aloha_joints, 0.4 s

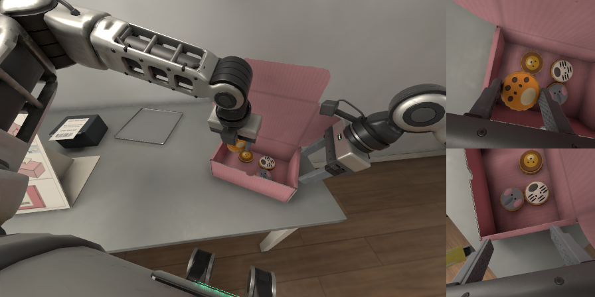R joints 75 56 -74 119 93 -74 -21, 394 -130 107, 6 41 -91, 99 -14 0, 84. L joints 108 28 -106 119 80 -73 84, 415 58 119, 33 -5 -94, -14 -99 0, 55. Torso joints 329. Base. Head 15 48. Camera 116 20 421, 65 17 -74, 25 -97 0
[1.884, 0.496, -1.852, 2.070, 1.404, -1.279, 1.463, 0.50, 1.313, 0.976, -1.286, 2.077, 1.630, -1.296, -0.371, 0.76, 0.329, 0.000, 0.000, 0.000, 0.258, 0.830]

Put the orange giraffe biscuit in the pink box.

[1.730, 0.379, -1.969, 2.030, 1.188, -1.196, 1.617, 0.48, 1.319, 0.977, -1.282, 2.078, 1.637, -1.302, -0.370, 0.76, 0.326, 0.000, 0.000, 0.000, 0.257, 0.829]
